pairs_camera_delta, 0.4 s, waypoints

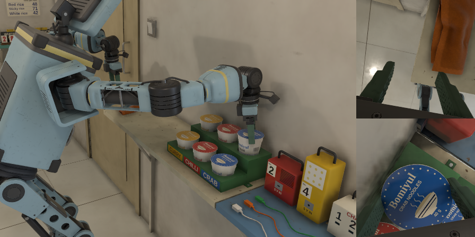R 258 57 1307, 13 93 33, -21 35 -91, 88. L -316 -173 1889, 5 90 44, 54 34 -77, 60. Base. Camera 692, 3 -92 -38

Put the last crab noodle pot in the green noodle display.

R: position x=-1 y=+21 z=+9 rotation rx=+0.2 ry=-0.2 rz=+0.4 grip=-3 | L: position x=+0 y=+0 z=+0
